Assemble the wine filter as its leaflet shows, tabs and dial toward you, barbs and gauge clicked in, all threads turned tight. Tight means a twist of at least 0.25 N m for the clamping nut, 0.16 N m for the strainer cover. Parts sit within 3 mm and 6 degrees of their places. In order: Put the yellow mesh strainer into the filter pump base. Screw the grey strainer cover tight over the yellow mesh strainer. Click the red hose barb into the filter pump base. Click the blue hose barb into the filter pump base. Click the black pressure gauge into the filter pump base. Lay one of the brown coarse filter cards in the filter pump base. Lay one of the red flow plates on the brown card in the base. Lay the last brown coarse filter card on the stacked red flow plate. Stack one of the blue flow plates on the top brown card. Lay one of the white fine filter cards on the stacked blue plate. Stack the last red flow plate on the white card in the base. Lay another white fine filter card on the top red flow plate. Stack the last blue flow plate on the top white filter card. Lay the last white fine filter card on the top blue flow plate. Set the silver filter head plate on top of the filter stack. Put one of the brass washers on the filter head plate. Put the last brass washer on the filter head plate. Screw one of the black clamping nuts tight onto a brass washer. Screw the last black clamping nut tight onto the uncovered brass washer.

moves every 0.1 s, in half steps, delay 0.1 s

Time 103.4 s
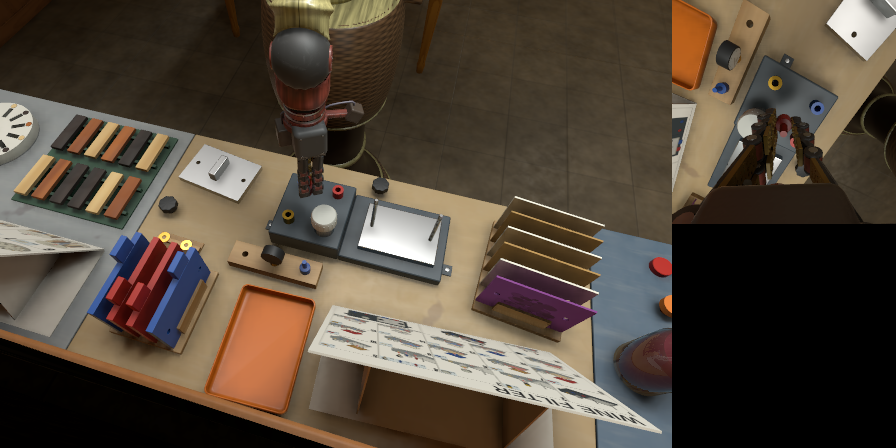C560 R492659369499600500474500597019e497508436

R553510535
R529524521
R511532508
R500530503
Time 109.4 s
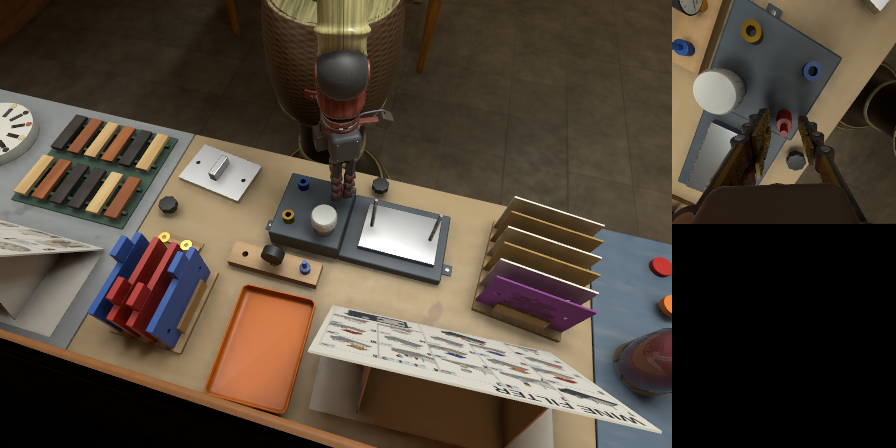C560 R504672377500600500474500597038e503513432

R498490503
R498466503
R497438500500498500500
R492426494500490500500
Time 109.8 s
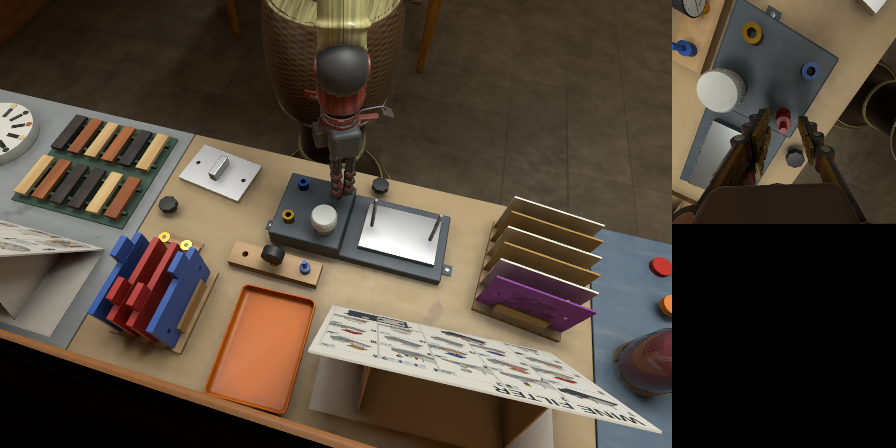C560 R504668377500600500474500597038e503512434

R482434480500478500500
R469458444500456500500
R461480406502438501500
R457500388502428501500
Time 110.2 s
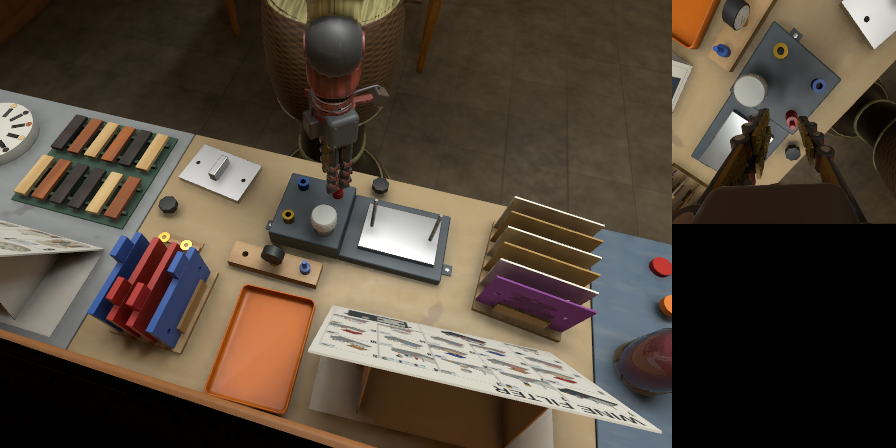C560 R500657369500600500454500589038e501507438

R457508384500428500500
R458514389497426500500
R461520399497426500500
R468534424497436500500
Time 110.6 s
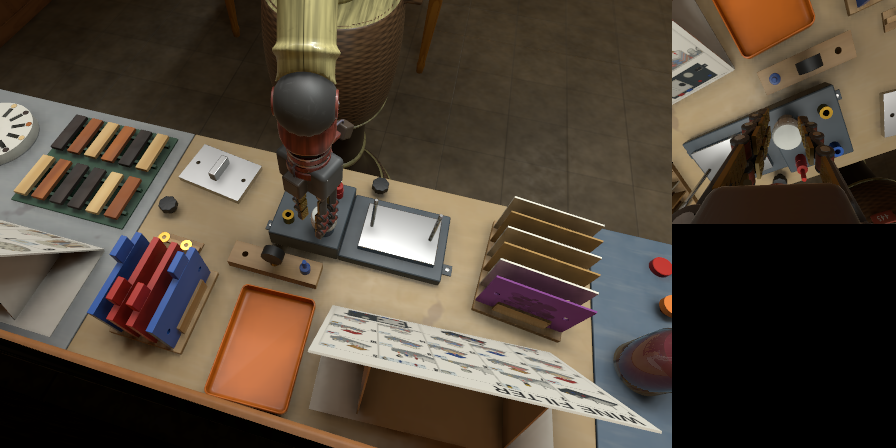C560 R492660345500600501416499554038e497516424

R477546449497450500500
R486548478497472500500
R495538494
R499520504
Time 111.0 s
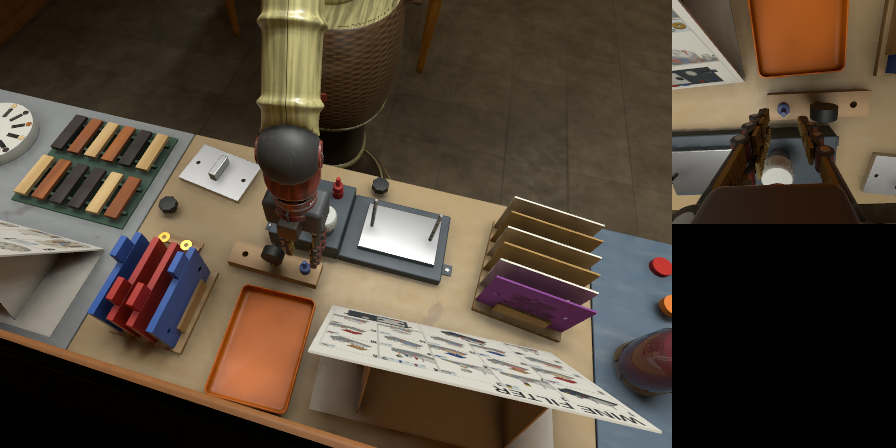C560 R487669336500600501404500527038e494527413

hold
hold
hold
hold
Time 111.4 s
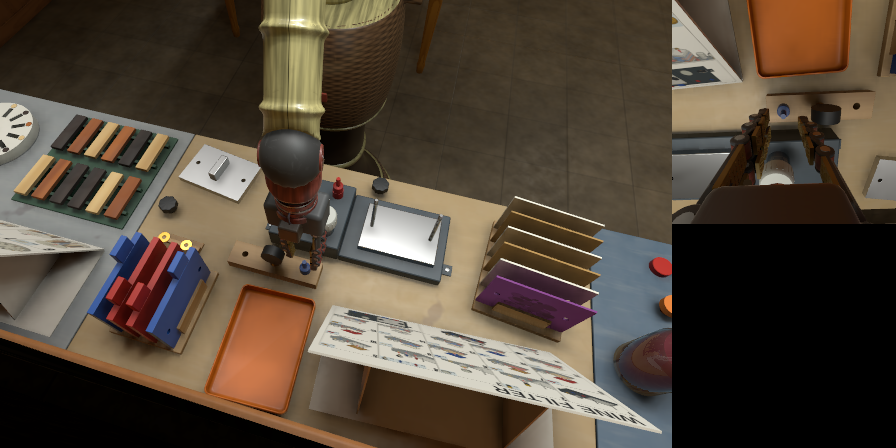C560 R488671336500600500404500527038e494529412

R498514499
R498530499
R497544500
R497542500
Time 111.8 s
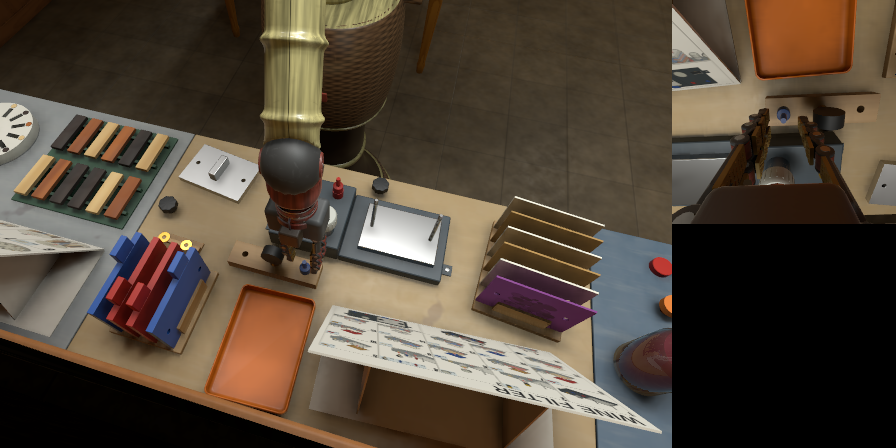C560 R488676336500600500404500528038e494531411

R498538503
R499530504
R499516502
R499502502
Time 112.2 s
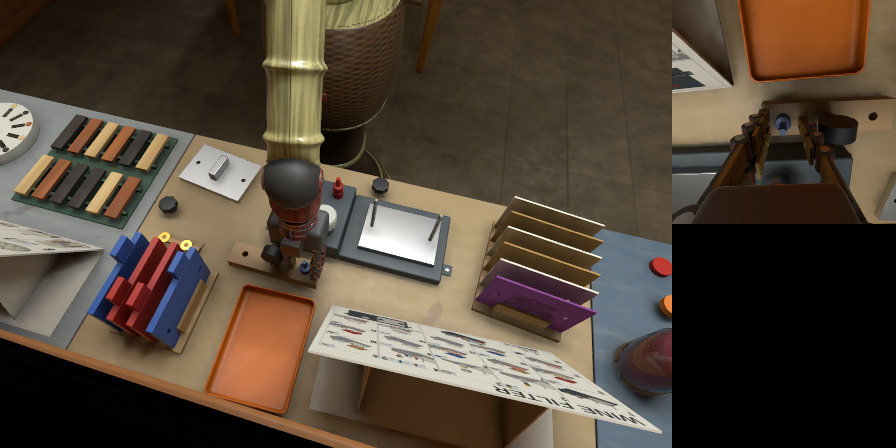C560 R487684336500600501404500528038e493536408

R499496502
hold
hold
R499496502498498499462
hold
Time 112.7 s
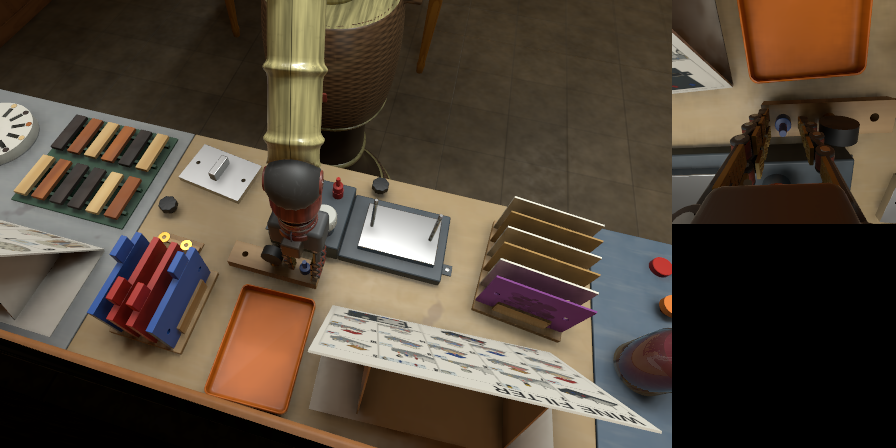C560 R487684335500600500404500527038e493537407

R498496503500500500500
hold
hold
hold
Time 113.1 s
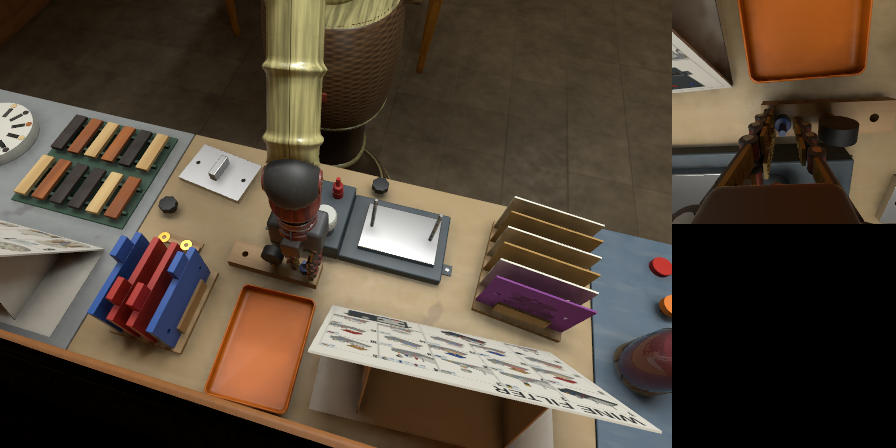C560 R487684336500600500404500527021e493537408

hold
hold
hold
hold
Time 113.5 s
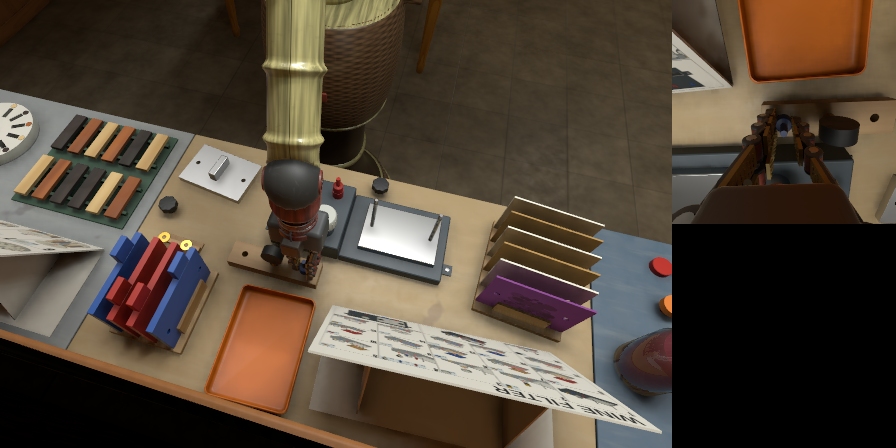C560 R487684336500600500404500527020e493537407

R499492502
R500474503
R498450503
R489422512
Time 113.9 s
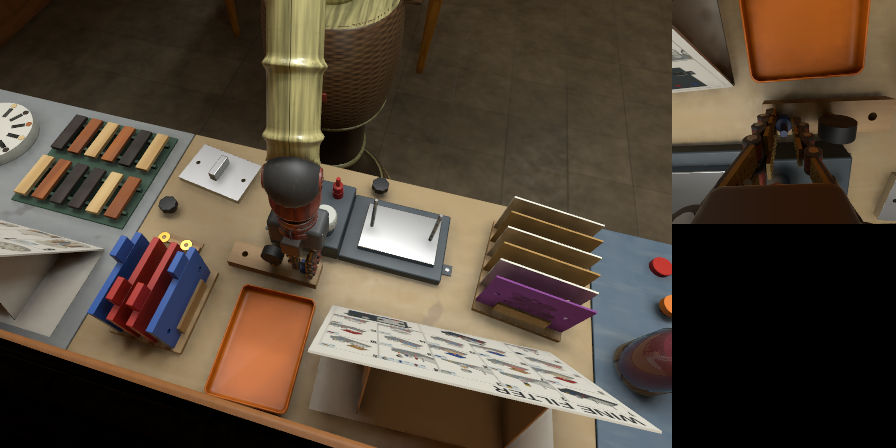C560 R487681335500600500404500527019e493536408

R480408528
R474408550
R472422574
R476450596502500501500
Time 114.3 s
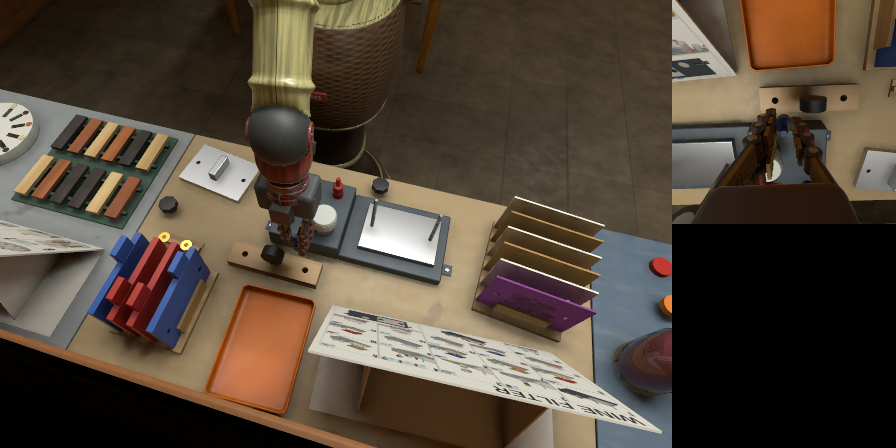C560 R484664342500600499404500527019e492523417

R484476612
R496494620
R505496617
R514496611
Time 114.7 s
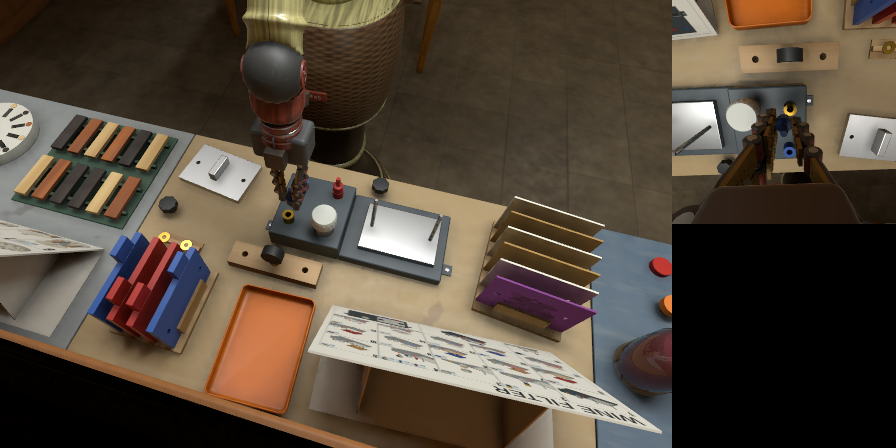C560 R482660364499600499404500527019e492511432

R518496599
R515508569
R508520537
R502532514503500500500
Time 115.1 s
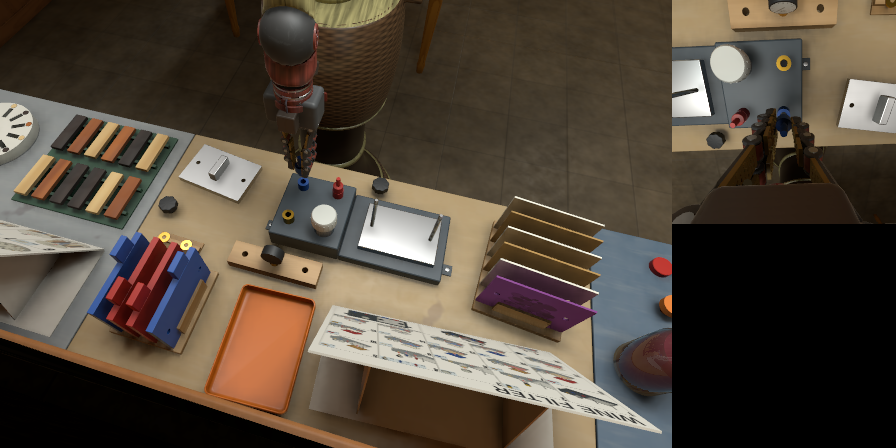C560 R485661381499600499404499527019e493505442

R499532504
R499520504
hold
hold
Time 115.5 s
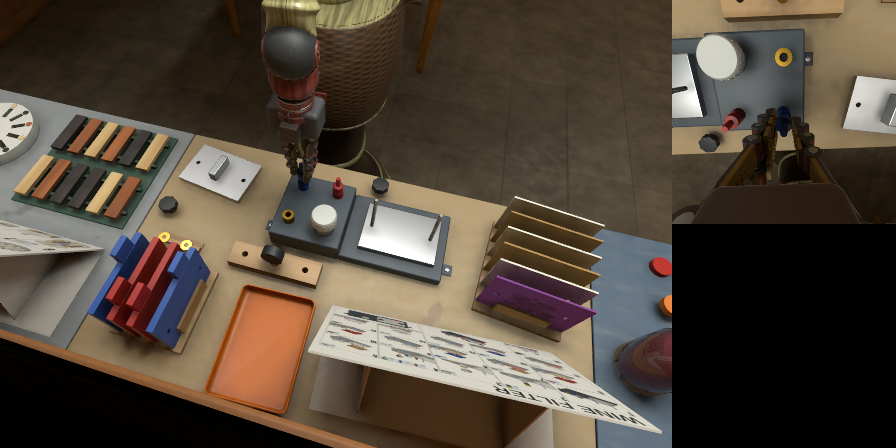C560 R485667382499600501404499527019e493509438

hold
hold
hold
hold
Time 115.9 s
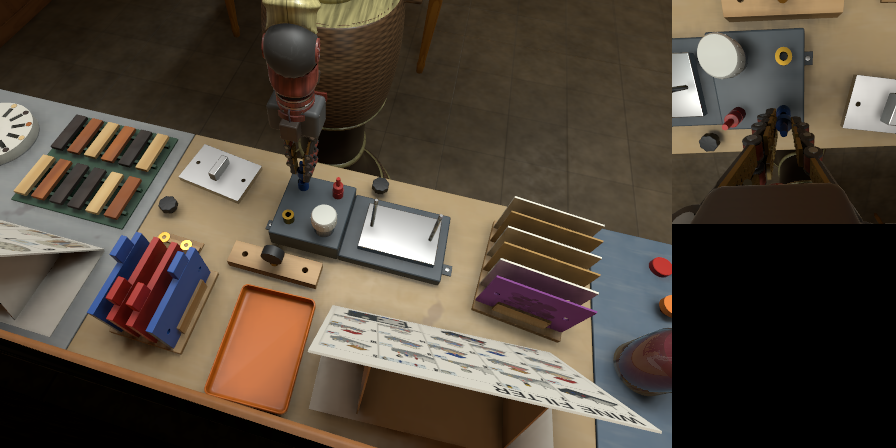C560 R485666382499600500404499527019e493508439

R499498502
R499502502
R499506502
R499508502
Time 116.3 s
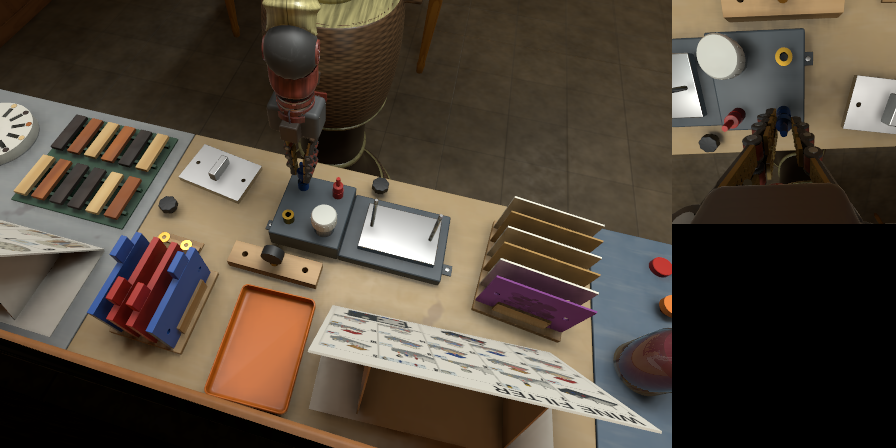C560 R486667382499600501404499527019e493509438

R499508502
R499510502
R499510502
R499510502500500500500
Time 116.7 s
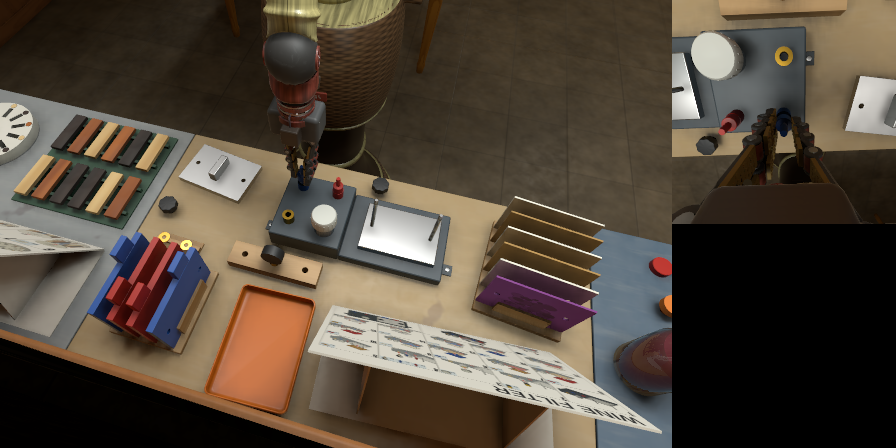C560 R486669382499600501404499527019e493510437

R499508502
R499504502
hold
hold
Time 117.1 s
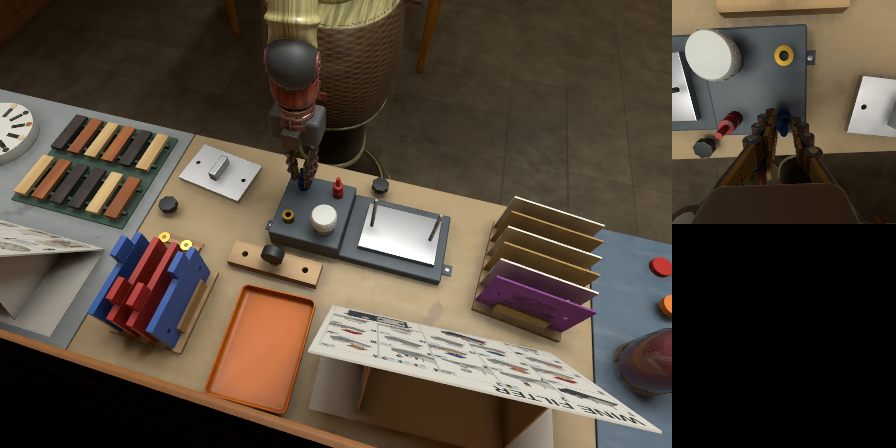C560 R486671382499600501404499527019e493512435

R499498502
R499502502
R499506502
R499508502
R499510502
R499516502
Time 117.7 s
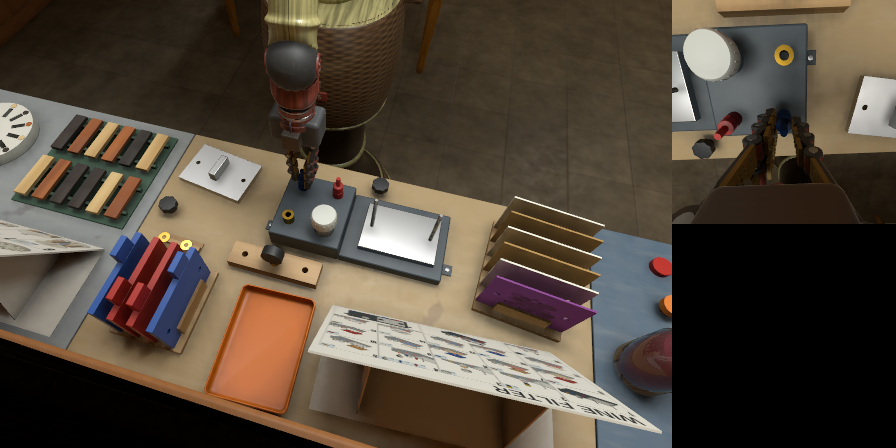C560 R486672382499600501404499527019e493512435

R497520500
R497526500
hold
R497498500
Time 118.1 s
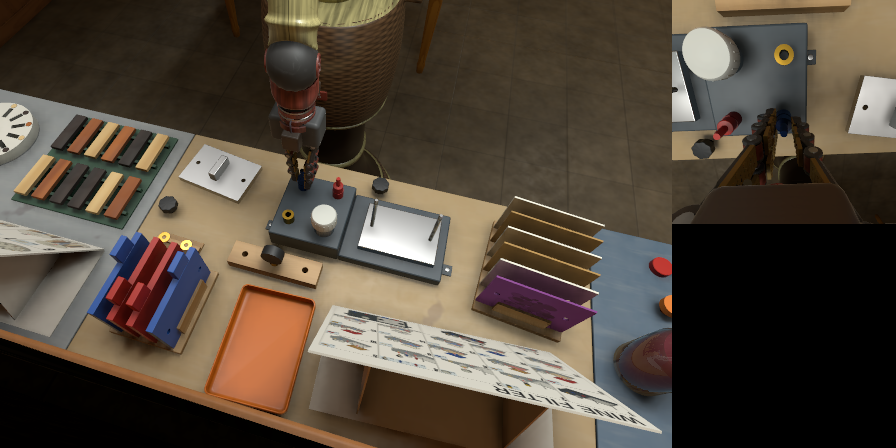C560 R486672382499600501404499527019e493513434

hold
hold
hold
hold
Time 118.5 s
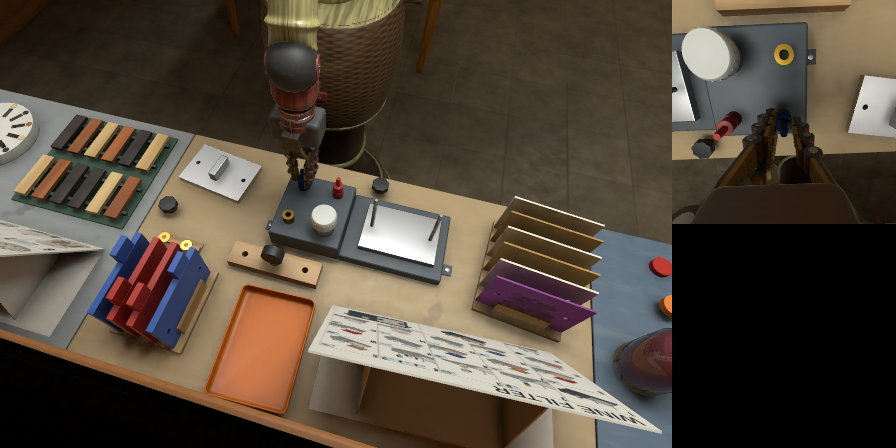C560 R486672382499600502404499527019e493512434

hold
R497496500
R497492500
hold
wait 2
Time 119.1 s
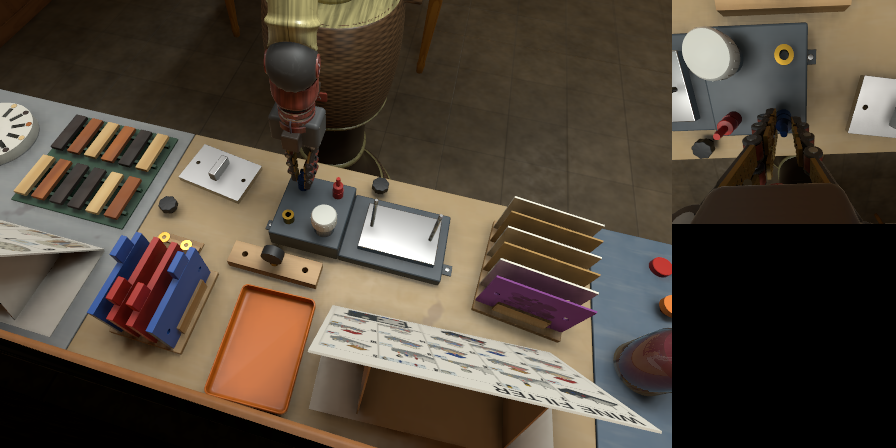C560 R486672382499600501404499527019e493512435

R498496503
R498496503500500500500
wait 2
R499496502
hold
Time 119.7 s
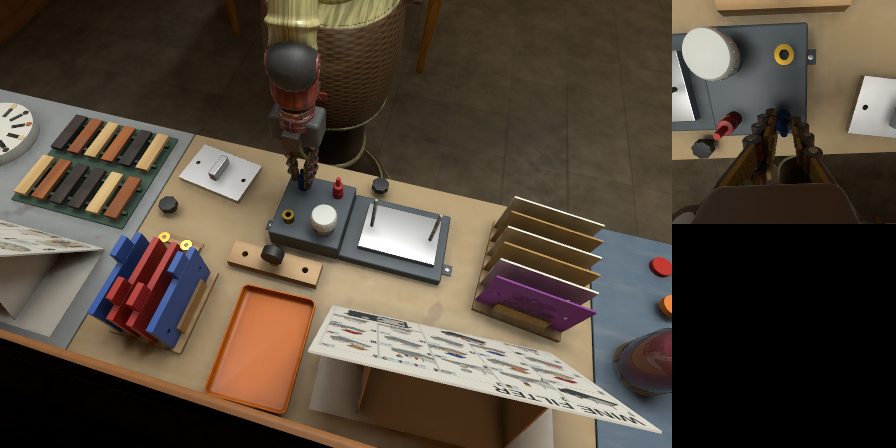C560 R486672382499600501404499527019e493512435

hold
hold
R499496502500500500523
hold
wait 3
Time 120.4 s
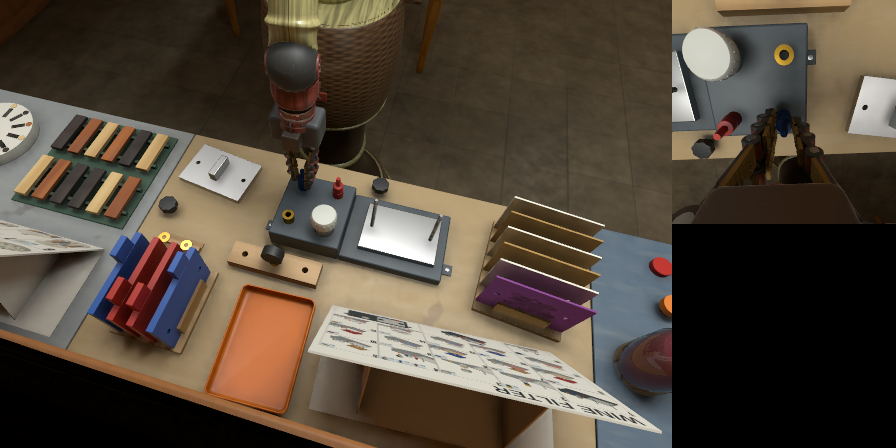C560 R486672382499600501404499527023e493512435

R499498504
hold
hold
R498490503
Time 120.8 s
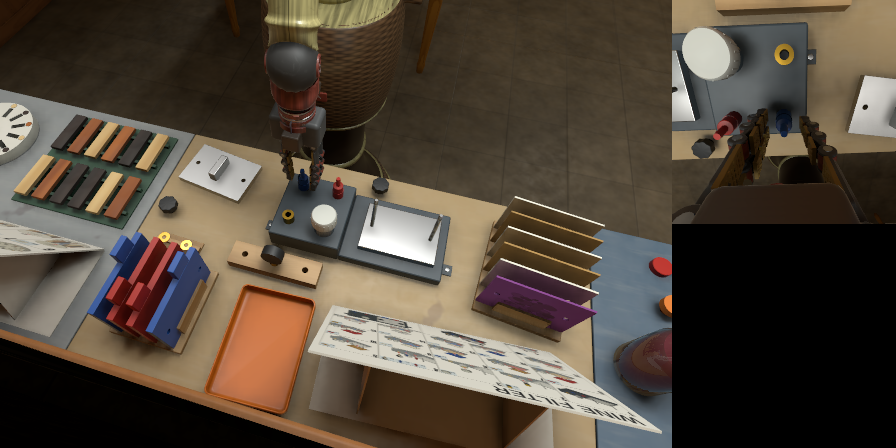C560 R486672382499600501404499527042e493512435

R499464502
R497440498498500499500
R495430489
R490442476
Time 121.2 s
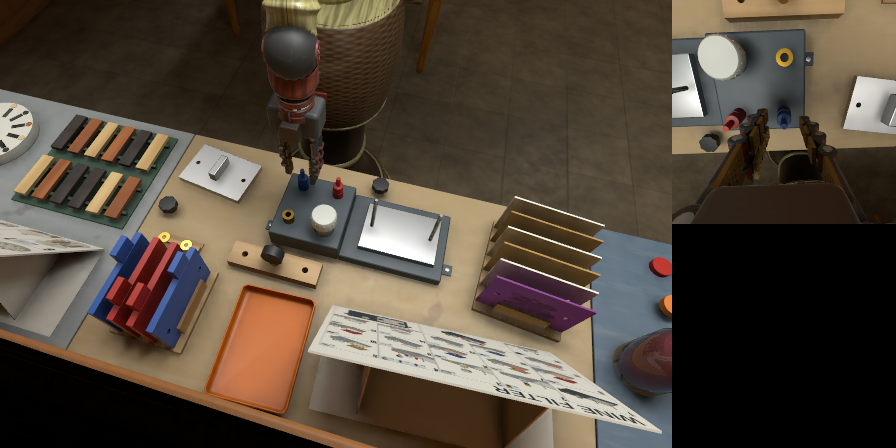C560 R485665382500600501404499527042e493509439

R480460439
R468478406500500500500
R462490387
R462496385
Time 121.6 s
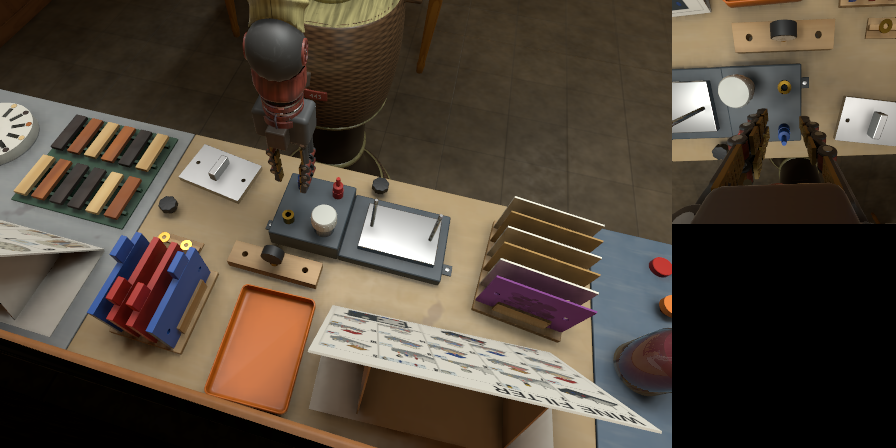C560 R481658368500600501404499527042e492508437

R462498387
R464504396
R471518420496500499500
R480532449
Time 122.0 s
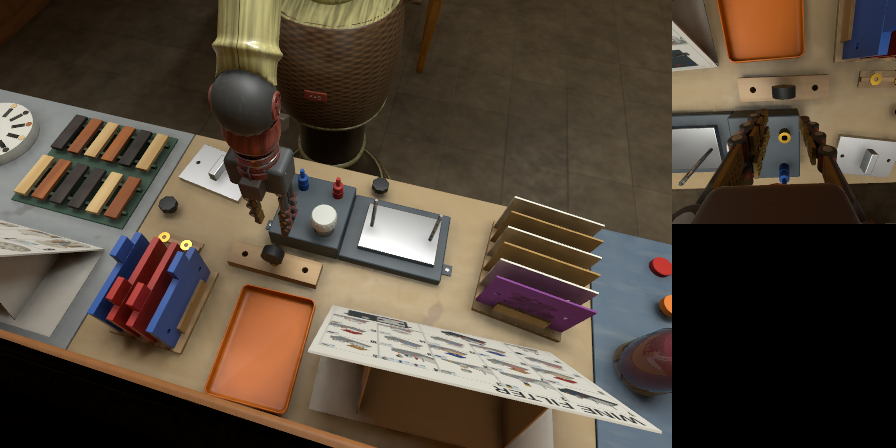C560 R473659345500600502404499527042e488517423

R489536477
R496534495
R499520504
hold
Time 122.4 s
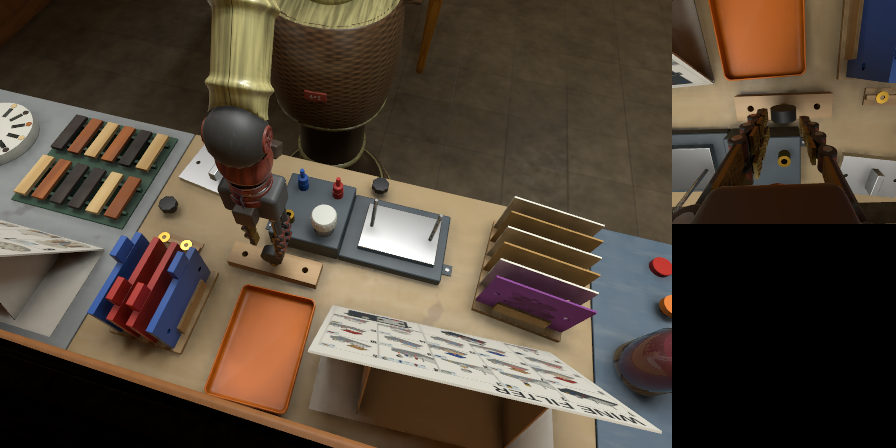C560 R472667340500600500404500527042e486525417

hold
hold
R499498502
hold
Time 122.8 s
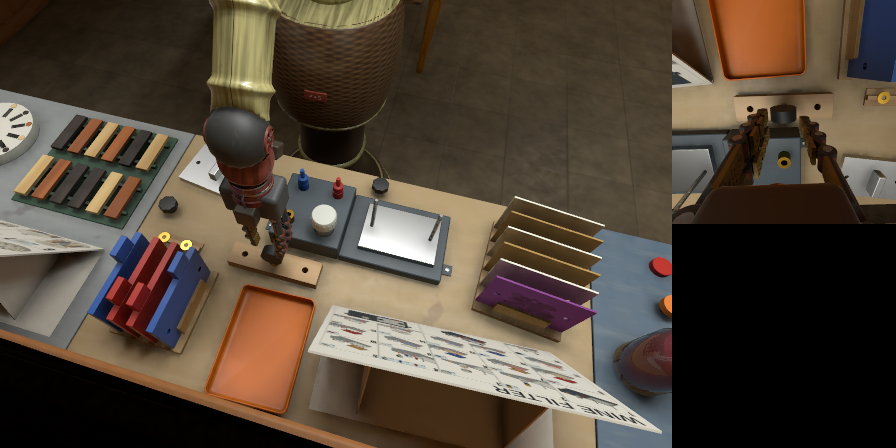C560 R472667340500600500404500527042e486525416

hold
hold
R498500503500500500516
R498504503
R499508504
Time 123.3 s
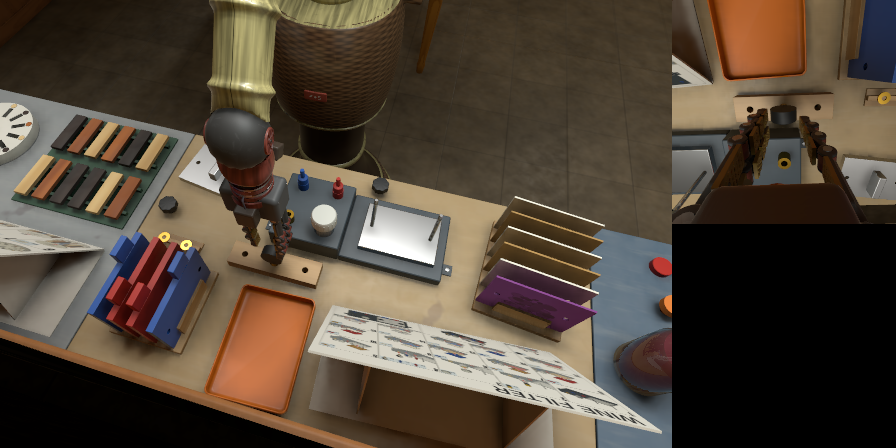C560 R472667340500600500404500527042e486525416

R500512503
R500524503
R499538502
R499546502
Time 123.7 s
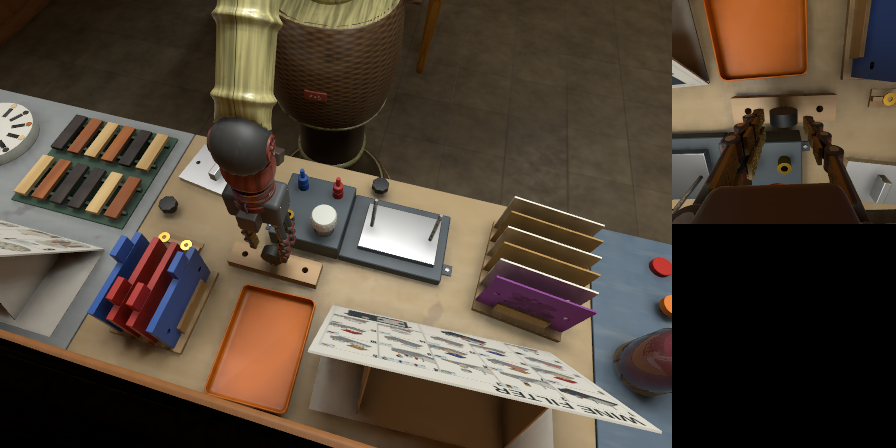C560 R472672340500600500404500527057e486527415

R499544502
R498526503
hold
hold
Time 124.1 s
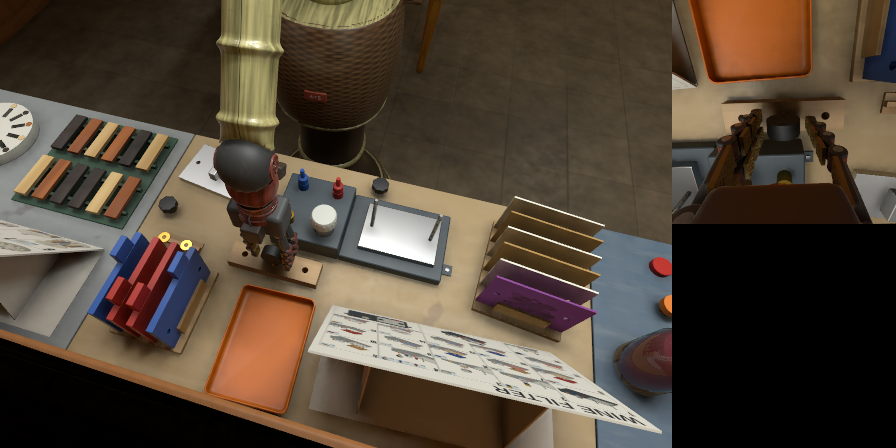C560 R472680340500600500404500527058e485533411

hold
hold
hold
R499498502500498500460
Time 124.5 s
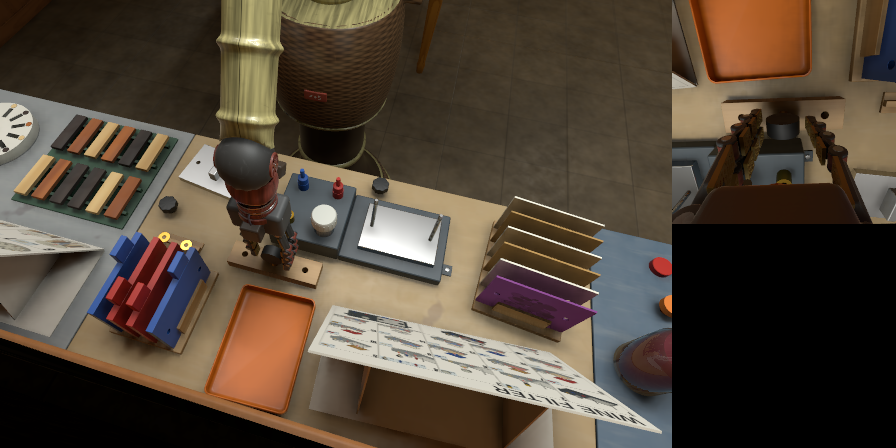C560 R472679340500600500404500527058e485532412

R499496502500498500460
R499496502500500500460
hold
R500496503500500500460
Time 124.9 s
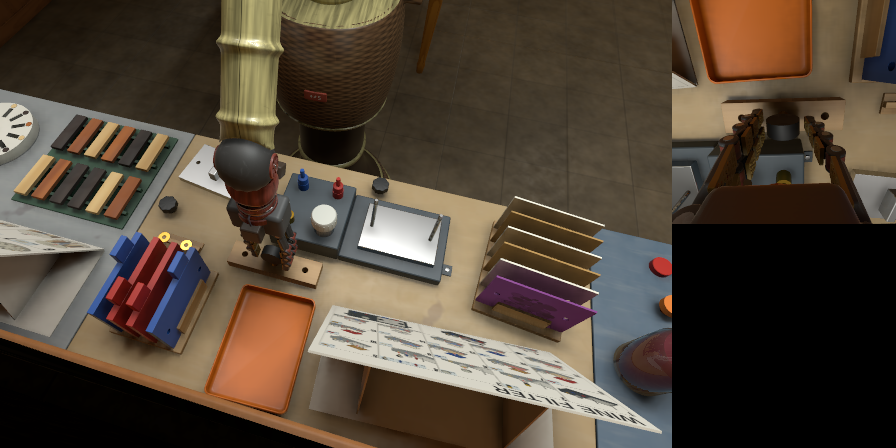C560 R472679340500600500404500526052e485533411

R500496503500500500460
R498496503500500500490
R498496503498500499490
R498496503498500499490
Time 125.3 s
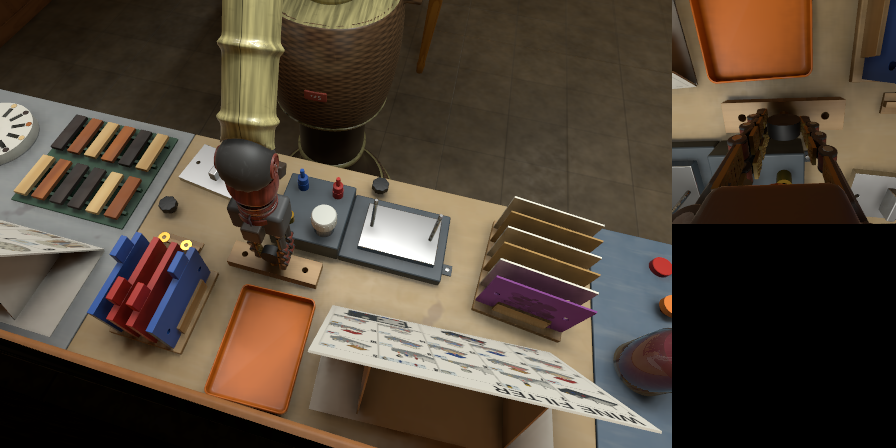C560 R472679340500600500404500526042e485533411

hold
R499492502
R499474502
R499450504
